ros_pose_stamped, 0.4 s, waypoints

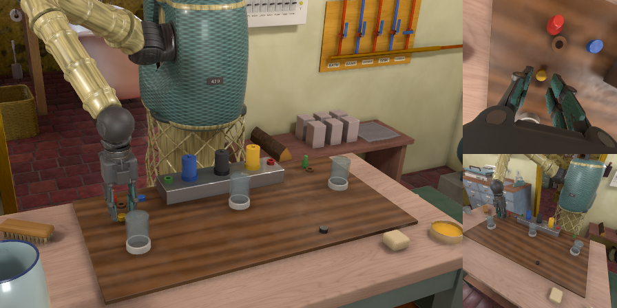R 740 -409 48, 1 0 -100, -10 100 0, 36. Camera 1878 -522 731, -85 30 -42, 32 95 3
pose: {position: {x: 0.7402, y: -0.4088, z: 0.0479}, orientation: {x: -0.048, y: 0.999, z: 0.002, w: 0.003}}
gripper: {position: 0.0360}

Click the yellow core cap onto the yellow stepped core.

pose: {position: {x: 0.7411, y: -0.4087, z: 0.0326}, orientation: {x: -0.048, y: 0.999, z: 0.002, w: 0.003}}
